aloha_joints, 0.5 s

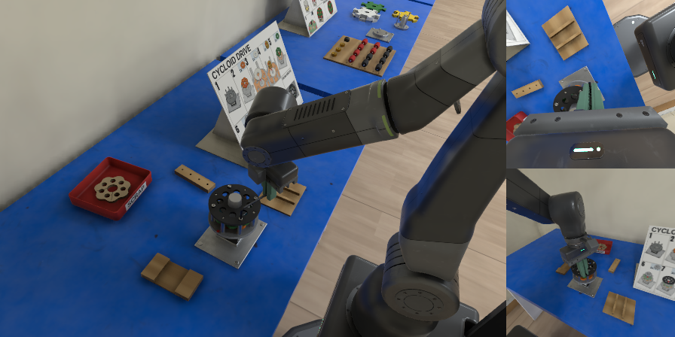R joints -5 14 112 -10 58 126, 378 -68 159, -4 -15 -99, -91 42 -2, 3. Torso joints 414. Base. Camera 219 444 736, 27 -67 -69, -89 -45 9
[-0.095, 0.237, 1.963, -0.171, 1.004, 2.199, 0.03, 0.414, 0.000, 0.000, 0.000]

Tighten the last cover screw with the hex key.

[-0.112, 0.225, 1.977, -0.142, 1.033, 2.334, 0.00, 0.414, 0.000, 0.000, 0.000]
